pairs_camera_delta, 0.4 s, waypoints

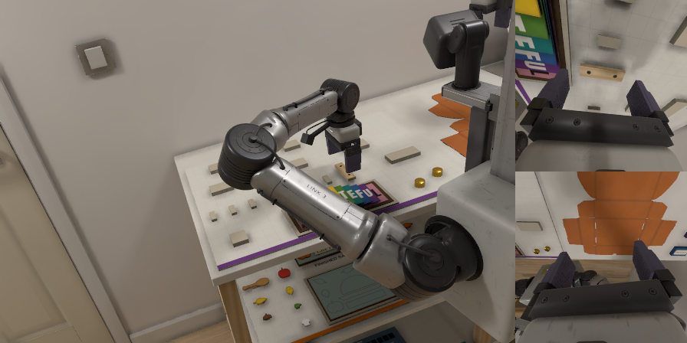R 605 -377 1179, 16 83 53, 86 -38 33, 94. L 221 -36 1157, 16 83 53, -29 -47 83, 94. Base. Camera 684, -16 -83 -53

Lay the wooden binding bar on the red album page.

R: position x=+0 y=+0 z=+0 | L: position x=+6 y=+29 z=+20 rotation rx=+0.1 ry=+0.0 rz=-0.1 | base forward=+0 left=+0 turn_left=+0.0
